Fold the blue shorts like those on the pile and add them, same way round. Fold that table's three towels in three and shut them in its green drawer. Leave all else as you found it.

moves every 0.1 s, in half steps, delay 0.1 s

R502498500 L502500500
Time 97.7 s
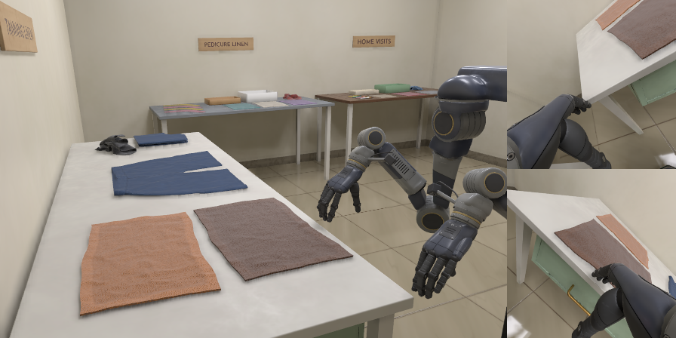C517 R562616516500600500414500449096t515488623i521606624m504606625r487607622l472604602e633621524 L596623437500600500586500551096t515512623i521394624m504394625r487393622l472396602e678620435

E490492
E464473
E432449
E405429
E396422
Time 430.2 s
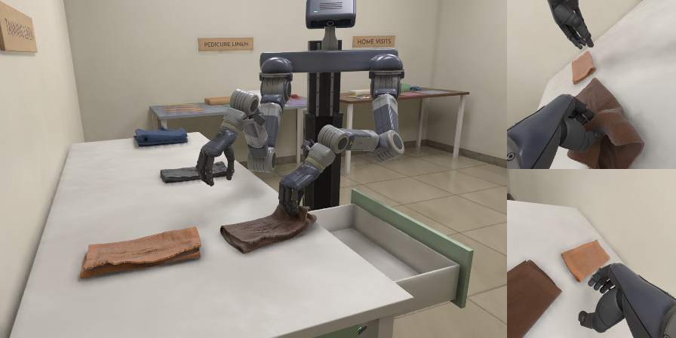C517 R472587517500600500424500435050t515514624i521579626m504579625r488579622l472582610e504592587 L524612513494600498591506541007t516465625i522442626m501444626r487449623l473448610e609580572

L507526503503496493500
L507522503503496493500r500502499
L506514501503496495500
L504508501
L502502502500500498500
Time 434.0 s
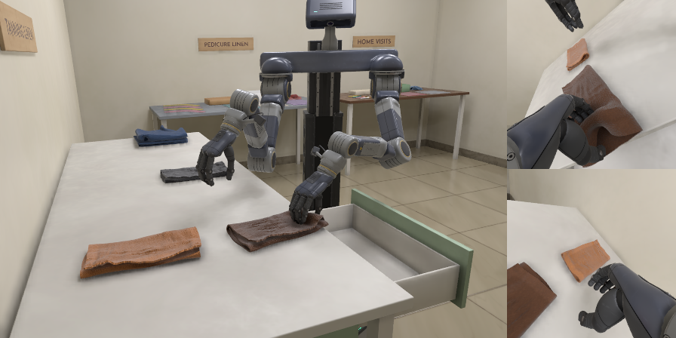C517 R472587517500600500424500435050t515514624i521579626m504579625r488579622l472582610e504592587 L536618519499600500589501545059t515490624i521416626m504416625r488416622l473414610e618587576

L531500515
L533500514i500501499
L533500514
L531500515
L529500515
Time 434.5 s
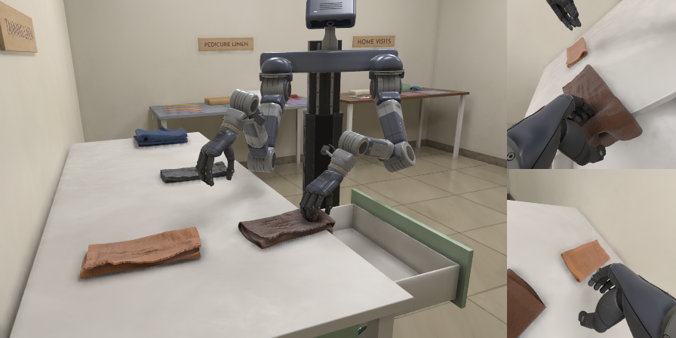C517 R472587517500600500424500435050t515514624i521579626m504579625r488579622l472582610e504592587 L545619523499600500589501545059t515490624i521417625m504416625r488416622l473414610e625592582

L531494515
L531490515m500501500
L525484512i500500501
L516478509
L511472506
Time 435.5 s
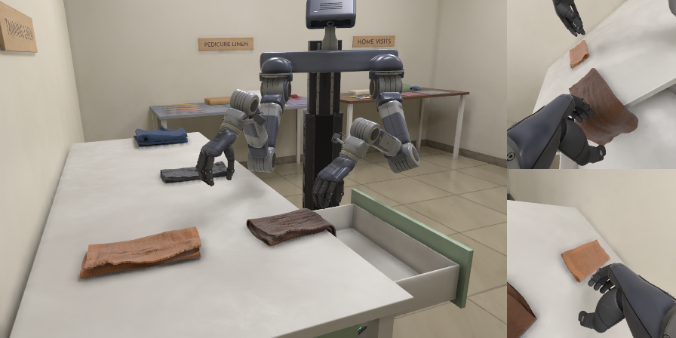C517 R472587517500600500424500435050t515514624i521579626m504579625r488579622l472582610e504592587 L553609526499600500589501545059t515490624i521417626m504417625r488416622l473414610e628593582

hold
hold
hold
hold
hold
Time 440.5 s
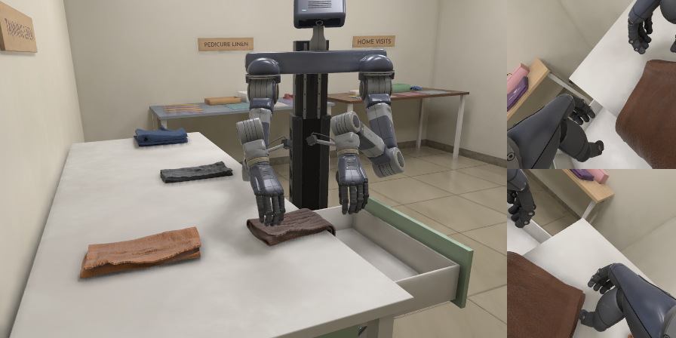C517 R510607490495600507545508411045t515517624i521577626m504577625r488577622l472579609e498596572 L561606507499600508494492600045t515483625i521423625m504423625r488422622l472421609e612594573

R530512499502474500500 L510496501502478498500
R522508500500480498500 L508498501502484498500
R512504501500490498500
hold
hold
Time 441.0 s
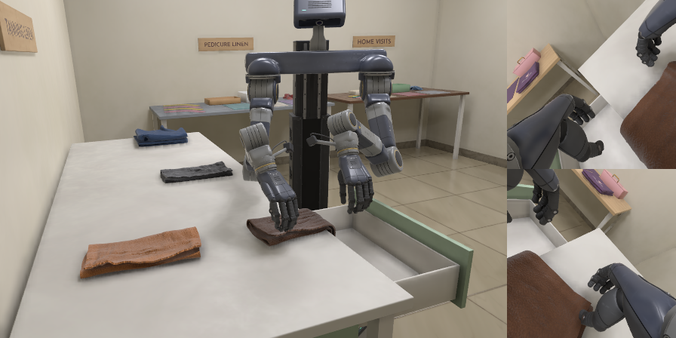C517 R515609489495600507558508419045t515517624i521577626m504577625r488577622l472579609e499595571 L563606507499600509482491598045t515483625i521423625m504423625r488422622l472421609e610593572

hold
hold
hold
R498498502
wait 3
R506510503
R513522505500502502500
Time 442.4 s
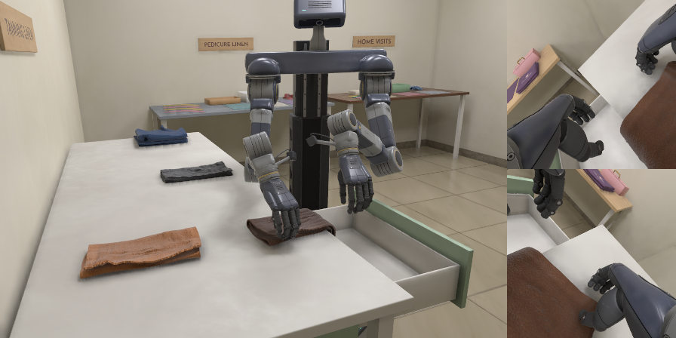C517 R517617490495600507557509418045t515517624i521577626m504577625r488577622l472579610e500598575 L563606507499600509482491598045t515483625i521423625m504423625r488422622l472421609e610593572

R500504502
hold
hold
hold
R500502502
hold
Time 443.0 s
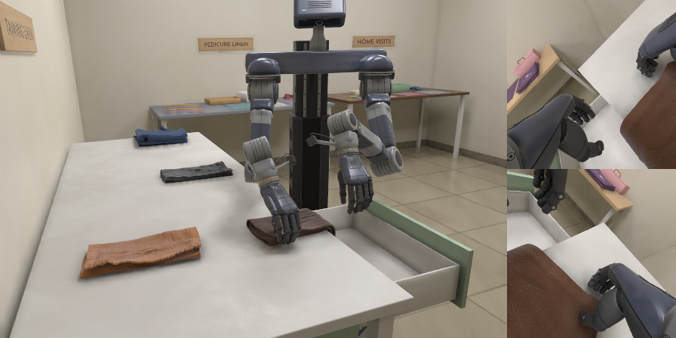C517 R517619490495600507557509418045t515517624i521577626m504577625r488577622l472579610e500599575 L563606507499600509482491598045t515483625i521423625m504423625r488422622l472421609e610593572

R500502504
R500502504
R500504502
hold
R500502502
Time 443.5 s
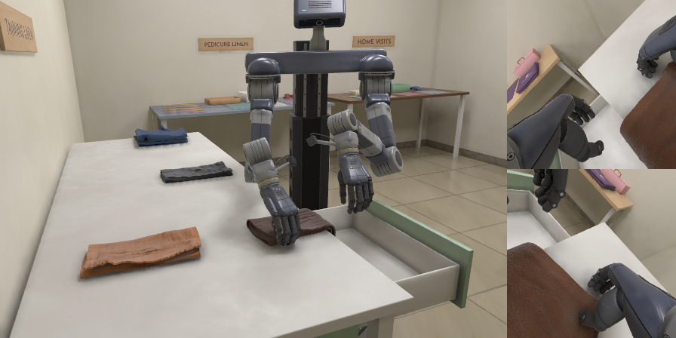C517 R517620490495600507557509418045t515517624i521577626m504577625r488577622l472579610e500599575 L563606507499600509482491598045t515483625i521423625m504423625r488422622l472421609e610593572

R500502502
R500504502
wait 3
R500502504t500505500i500494500m500495500r500495500l500496500
R499502506
R497502506i500494500m500495500r500494500
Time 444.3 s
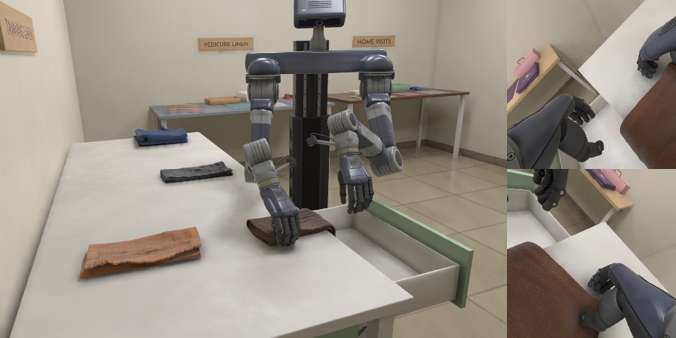C517 R516620490495600507557509418042t515518624i521574626m504575625r488575622l472577610e500599576 L563606507499600509482491598045t515483625i521423625m504423625r488422622l472421609e610593572

R497500506t500504500i500494500m500495500r500494500l500496500
R499502506t500504500i500494500m500495500r500494500l500496500
R499502506t500504500i500494500m500495500r500494500l500496500
R497500506t500504500i500493500m500495500r500494500l500495500
R497502508t500504500i500493500m500495500r500494500l500495500
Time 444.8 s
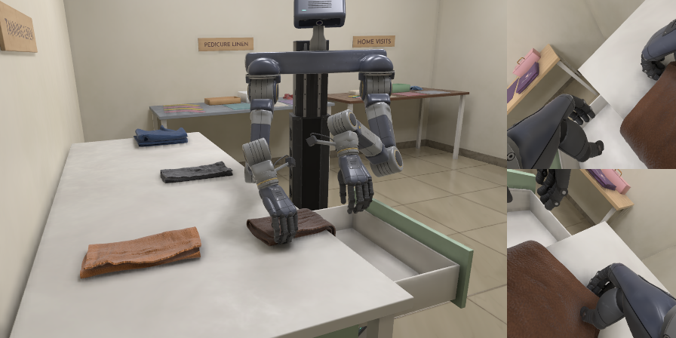C517 R516620492495600507557509418028t515523624i521565626m504567625r488566622l472572610e500600577 L563606507499600509482491598045t515483625i521423625m504423625r488422622l472421609e610593572

R497504508t500504500i500493499m500495500r500494500l500495500
R497504506t500504500i500493499m500495500r500494500l500494500
R497504506t500504500i500493499m500495500r500494500l500494500
R497506508t500504500m500494500r500494499l501494500
R497506508t500505500i500494500m500494500r500494499l501494500
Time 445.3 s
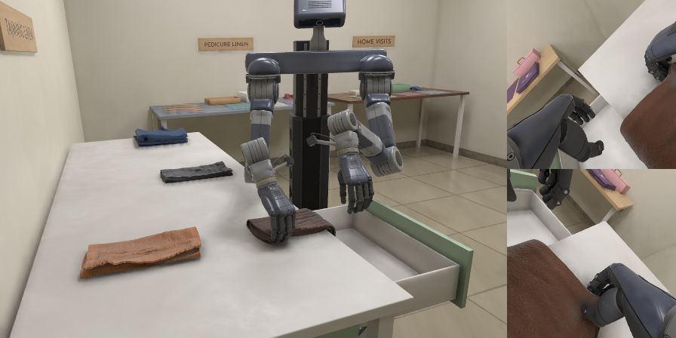C517 R515620493495600507557509418015t515528624i521556625m504560626r488557622l472563610e500600578 L563606507499600509482491598045t515483625i521423625m504423625r488422622l472421609e610593572

R497504506t500505500i500495500m500494500r500494500l500494500
R497506506i500494499m500494499r500495500l500494500
R495506509t499505500i500493498m500494499r500495500l500494500
Rt499502500i500496499m500493499r500496500l500494500
Ri499497499l500494499
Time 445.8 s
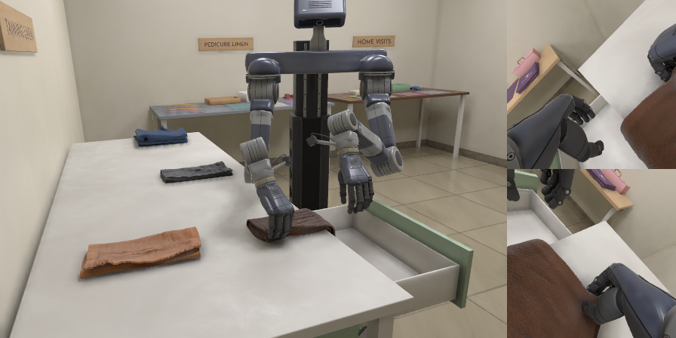C517 R514620494495600507557509418007t516531625i522553626m504553626r488549622l472554610e500601579 L563606507499600509482491598045t515483625i521423625m504423625r488422622l472421609e610593572

Rt500511497i499493498m501496498
R498506504t502528490i498484493m501493495
Rt505541480i498477489m501489493
Rt506544477i497475487m501487493
Rt506542477i497474487
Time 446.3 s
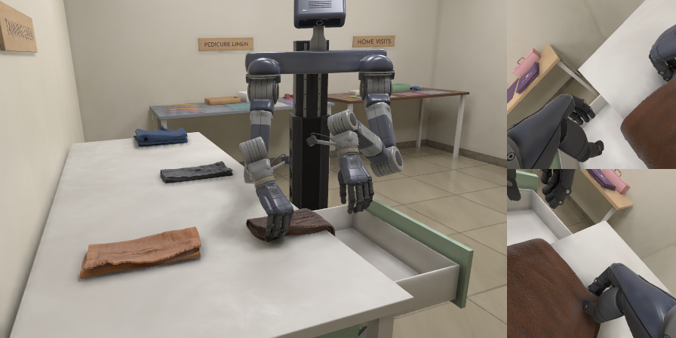C517 R514620494495600507557509418002t515535624i521552626m503551625r488548622l472549609e500601579 L563606507499600509482491598045t515483625i521423625m504423625r488422622l472421609e610593572

Rt506542477
Rt506543476i497473486m503487493
R500504504i496472486
hold
hold
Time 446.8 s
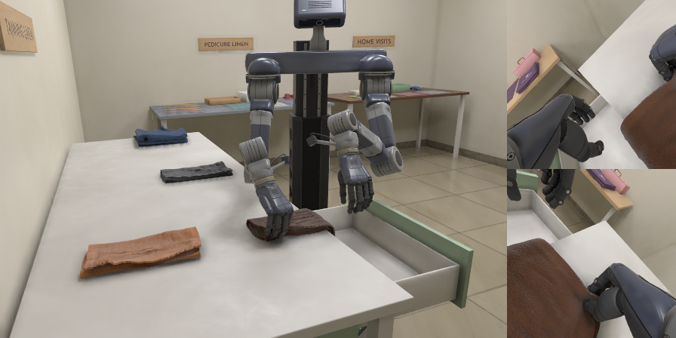C517 R514620494495600507557508418001t516535624i522552626m504550626r488547622l472549609e499601579 L563606507499600509482491598045t515483625i521423625m504423625r488422622l472421609e610593572

Rm501486493
R500496502
R498494500
R494490497m501486492
R489484491t505544476
R487482487498500498500
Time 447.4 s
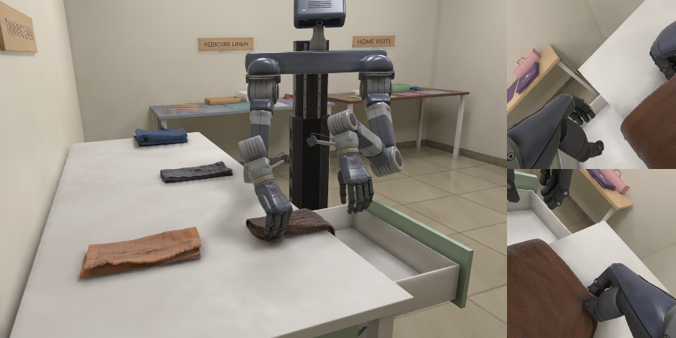C517 R512618493495600507557509418000t516535624i522552626m504549626r488547622l472549609e499600577 L563606507499600509482491598045t515483625i521423625m504423625r488422622l472421609e610593572

R482486484494502497500
R480490482494502497500
R478492482494500497500
R478492482494500497500
R476494480494500497500
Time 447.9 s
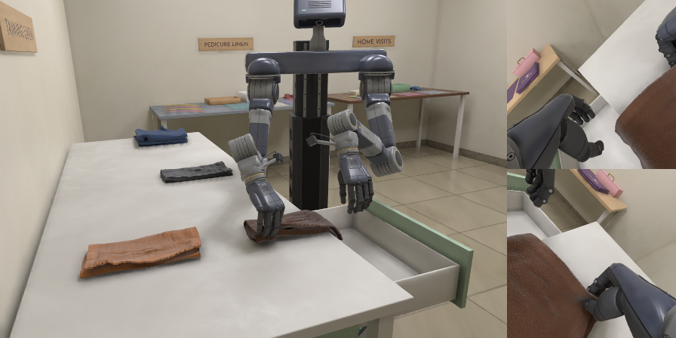C517 R507615488498600502556503417000t516535625i522552626m504550626r488547622l472549609e497598574 L563606507499600509482491598045t515483625i521423625m504423625r488422622l472421609e610593572

R476496480496500496500
R478498482
R478498482
R478498482
R478496482
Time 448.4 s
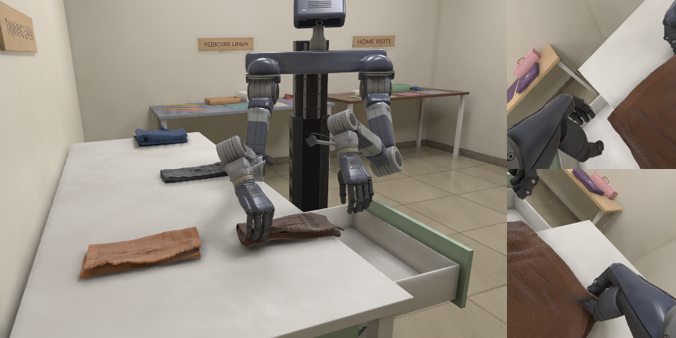C517 R500615482500600500556500417000t516535625i522552626m504550626r488547622l472549609e494595571 L563606507499600509482491598045t515483625i521423625m504423625r488422622l472421609e610593572

R478498484
R478498484
R478498484
R480498486
R485498489
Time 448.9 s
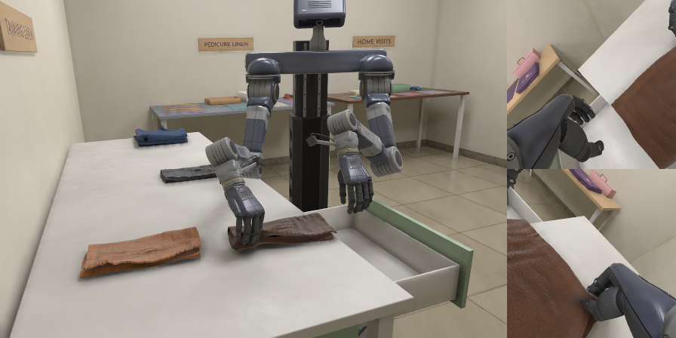C517 R494615477500600500556500417000t516535625i522552626m504550626r488547622l472549609e492591567 L563606507499600509482491598045t515483625i521423625m504423625r488422622l472421609e610593572

R491498493
hold
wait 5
R502498504
hold
R502498502
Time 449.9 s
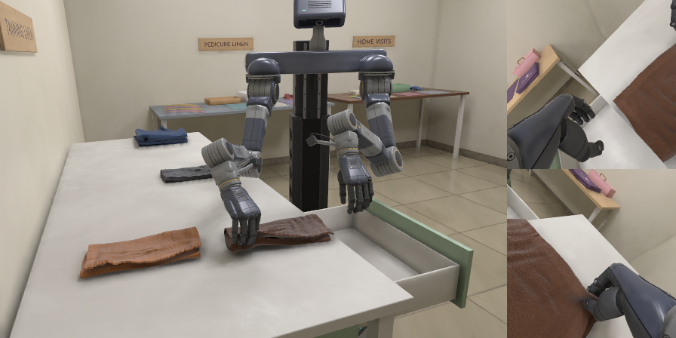C517 R493615476500600500556500417000t516535625i522552626m504550626r488547622l472549609e491590566 L563606507499600509482491598045t515483625i521423625m504423625r488422622l472421609e610593572

hold
L500498500t500503500i500498500m500497500r500498500l500497500
L491500491
L480500480i500498500m500498500
L467502469498502500500
L458502460498504500500
L454504459
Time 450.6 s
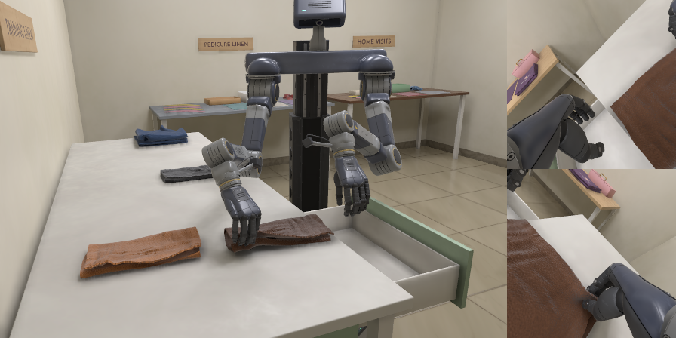C517 R493615476500600500556500417000t516535625i522552626m504550626r488547622l472549609e491590566 L557606501499600508483492598050t515486625i521421625m504421625r488421622l472418609e606589567

L452506461500502502500
L452510465
L453512469498502500500
L461512476
L474512483
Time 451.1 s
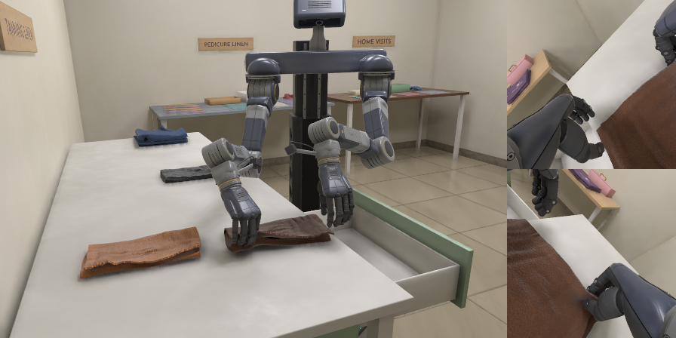C517 R493615476500600500556500417000t516535625i522552626m504550626r488547622l472549609e491590566 L544609491499600509485491598050t515486625i521421625m504421625r488421622l472418609e596580562

L489508493
L498500500
hold
L502498502
L502500502
L502510502
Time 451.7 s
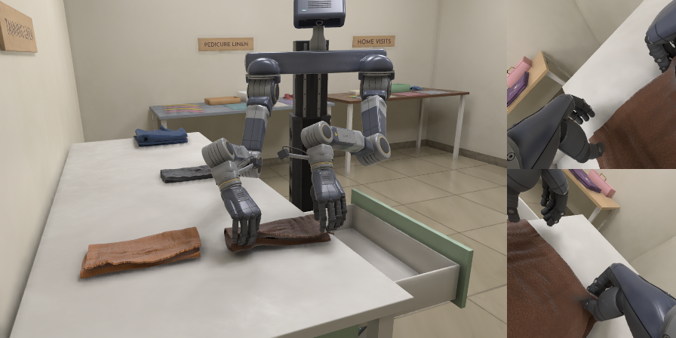C517 R493615476500600500556500417000t516535625i522552626m504550626r488547622l472549609e491590566 L541611489499600508485492598050t515486625i521421625m504421625r488421622l472418609e595579562

L502518502
L502522502
L502524502500500502500
L502524504
L502520504
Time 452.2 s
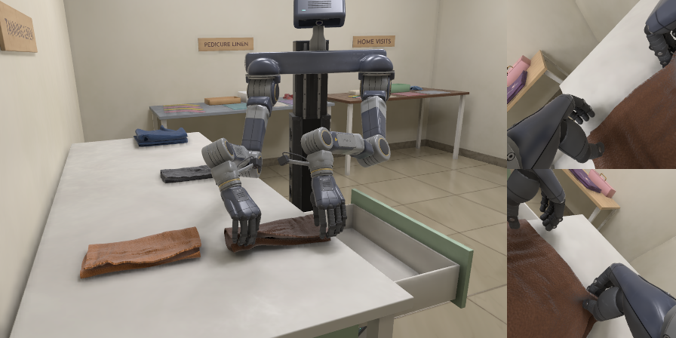C517 R493615476500600500556500417000t516535625i522552626m504550626r488547622l472549609e491590566 L541616489498600508485491598050t515486625i521421625m504421625r488421622l472418609e595582563

L502512502
hold
hold
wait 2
L502502502
hold
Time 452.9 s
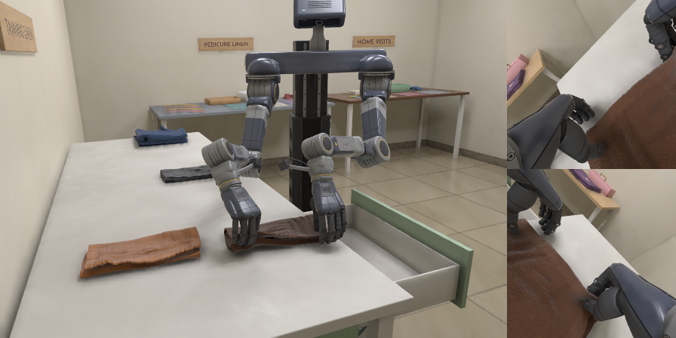C517 R493615476500600500556500417000t516535625i522552626m504550626r488547622l472549609e491590566 L541619489498600508485491598050t514486625i521421625m504421625r488421622l472418609e595582564

L502502504
L502502504
L502502502t501500500
L502502502
L502502504
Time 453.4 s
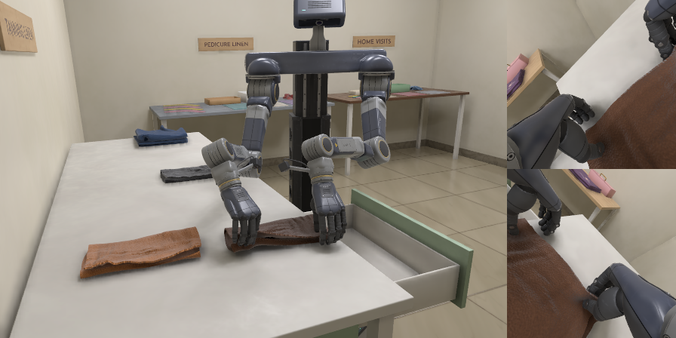C517 R493615476500600500556500417000t516535625i522552626m504550626r488547622l472549609e491590566 L541620489498600508485491598050t515486625i521421625m504421625r488421622l472418609e595582564

L502504504
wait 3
L500502502
hold
L502502502
L502504502
hold
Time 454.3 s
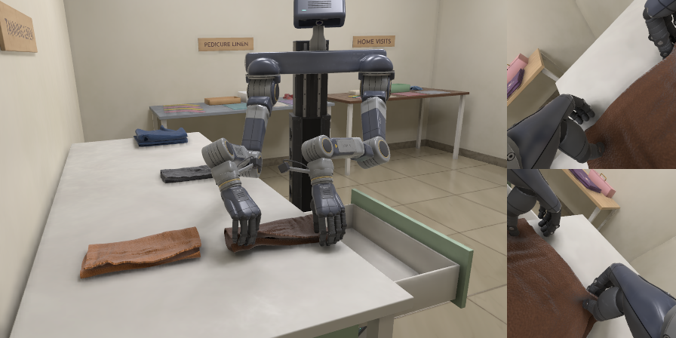C517 R493615476500600500556500417000t516535625i522552626m504550626r488547622l472549609e491590566 L541620489498600509485491598050t515486624i521421625m504421625r488421622l472418609e595583564

hold
L502504504
Lt501500499
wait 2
Lt500495500i500505500m500505500r500505500l500507500
L501502506t500495501
L501502508i500505500m500505500r500505500l500507500
L501504508t501495501i500504500m500505500r500505500l500506500
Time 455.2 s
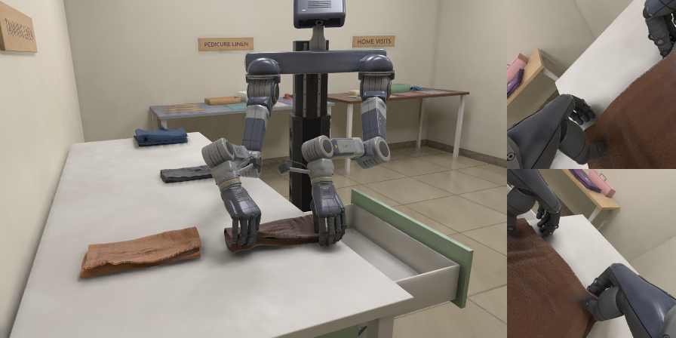C517 R493615476500600500556500417000t516536625i522552626m504550626r488547622l472549609e491590566 L541620490498600509485491598044t514483624i521425625m504425625r488425622l472424609e595583564

L501504508t501496500i500504500m500505500r500505500l500506500
R502498502 L501504508t501496500i500504500m500505500r500505500l500506500
L501504508t501496500i500504500m500505500r500505500l500505500
L501504508t501496500i500504500m500505500r500505500l500505500
L501506508t501496500i500504500m500505500r500505500l500505500
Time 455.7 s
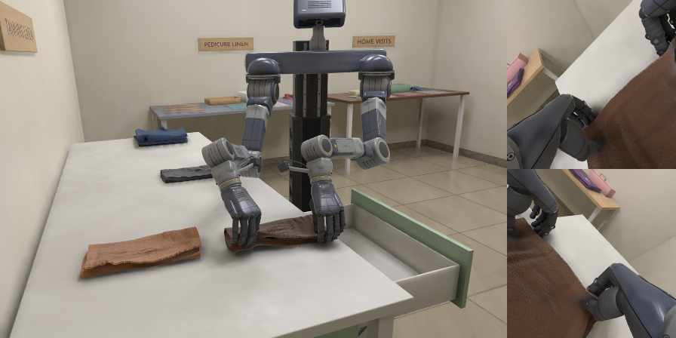C517 R493615476500600500556500417000t516536625i522552626m504550626r488547622l472549609e491590566 L541620491498600509485491598032t514478624i521431625m504432625r488432622l472433609e596584565

L501506508t501496500i500504500m500505500r500505500l500505500
L501506510t501496500i500504500m500505500r500505500l500504500
L501506510t501496500i500505500m500505500r500505500l500504500
L501506508t501496501i500505500m500506500r500505500l500504500
L501508508t501496501i500505500m500506500r500505500l500504500
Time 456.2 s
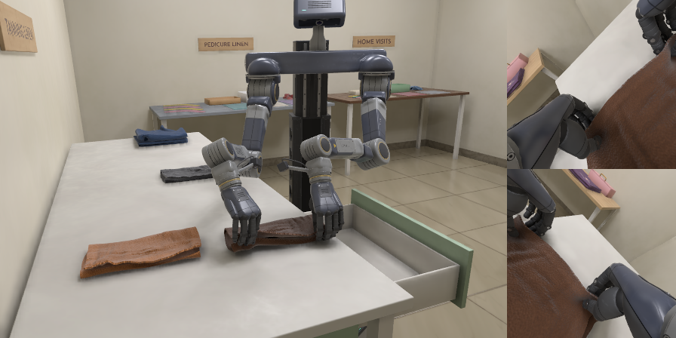C517 R493615476500600500556500417000t516536625i522552626m504550626r488547622l472549609e491590566 L541620493498600508485491598020t515473624i521437625m504439626r488440622l472439609e596585566

L501508510t500496500i500505500m500506499r500505500l500504500
L501508510t500494500i500506500m500506499r500505500l500504500
L501508510t500494500i500506500m500507499r500505500l500504500
L501508512t500494500i500507500r500506500l500505500
Lt500499499i500508499m500507499r500506500l500505500
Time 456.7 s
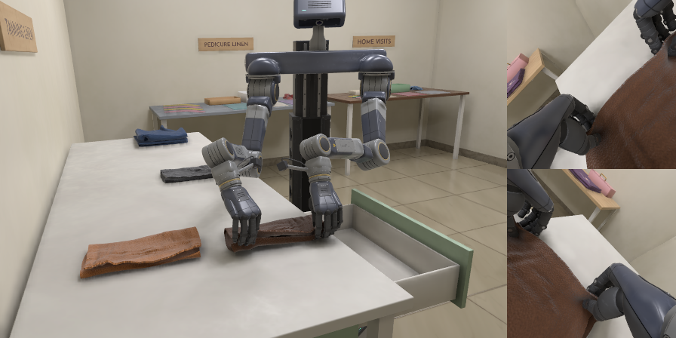C517 R493615476500600500556500417000t516536625i522552626m504550626r488547622l472549609e491590566 L540620494498600508485492599011t515469625i521442626m504444626r488447622l472446609e596585566

L503508508i500509498m501502498l500505500
L503508506t501487497i499508497m501505498
L503506506t503470490i498515494m501508496
Lt505456480i498522489m501512494
Lt506454476i498525487m501513493
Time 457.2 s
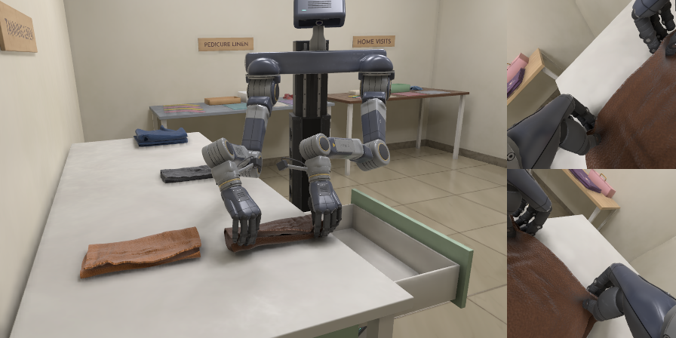C517 R493615476500600500556500417000t516536625i522552626m504550626r488547622l472549609e491590566 L540620495498600508485491598006t515467625i521446626m504447626r488452622l472451609e596586566

hold
Lt506457476
Li498525487m498514493
hold
Lt506457476i498526487
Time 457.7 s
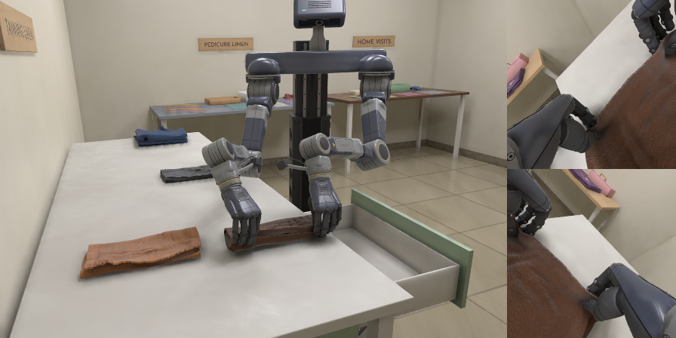C517 R493615476500600500556500417000t516536625i522552626m504550626r488547622l472549609e491590566 L540620495498600508485492599003t515465624i521447626m503447626r488452622l472451609e596586566

Lt506457476
Lt506456476
R500496502 L502504502i498527487
R500492504 L502498504500500498500m504514494
R499486506 L503488506498500498500m504514493
R499480508 L501478508496500498500
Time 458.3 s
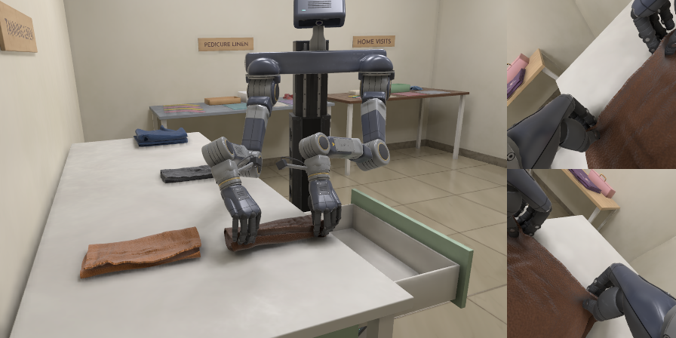C517 R493614476500600500556500417000t516536625i522552626m504550626r488547622l472549609e491590566 L540619495499600508485492599002t515465625i521447626m502448626r488452622l472451609e596585566

R499476508 L501470510496500498500t506455475i497527486m503515492r500501499
R499474510 L499466510496500498500
R499476510 L499466510494500499500
R499476508 L499468508
R499476508 L501470508496500500500t505456475
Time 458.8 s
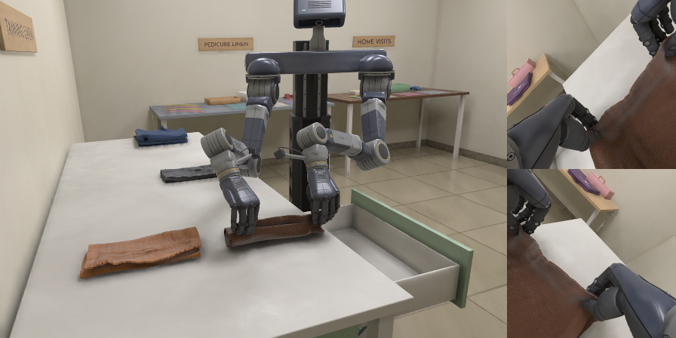C517 R492608478500600500556500417000t516536625i522552626m504550626r488547622l472549609e491589565 L540611497500600503485497599002t516464625i522447626m505447627r487452622l472451609e596585566

R499476508 L499468508496500500500
R499480510 L499472508496500498500
R499484508 L499476506
R500488504 L501486506
hold
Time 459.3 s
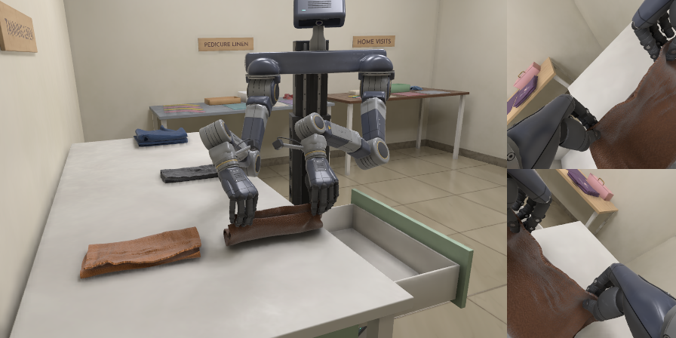C517 R491603480500600500556500417000t516536625i522552626m504550626r488547622l472549609e490588565 L539604498500600501485499599002t516464625i522447626m505447627r487452622l472451609e595584565

R502498502
hold
L502498502
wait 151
R501486508498500500500 L501484508496500500500
R499470512496500498500 L499468512494502499500
R500458518494500499500 L500454518494502499500
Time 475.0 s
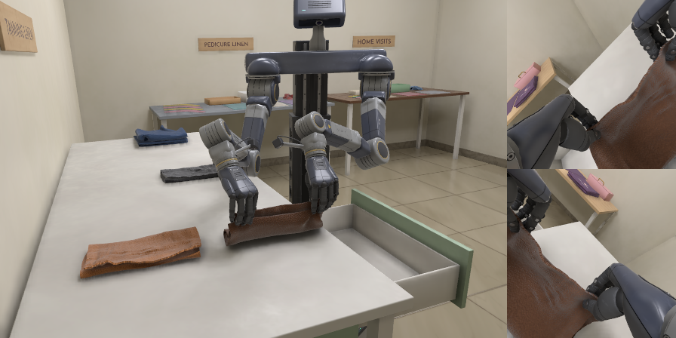C517 R491601480500600499556499417000t516536625i522552626m504550626r488547622l472549609e490588565 L539602499500600499485501599002t516464625i522447626m505447627r487452622l472451609e595584565

R500450522492502497500 L500446522494502497500
R500452524492502497500 L502448522492500497500
R503458526492502497500 L504456522490502497500
R509466529492504497500 L512464521492504497500
R517470532492506497500 L522470522492506497500
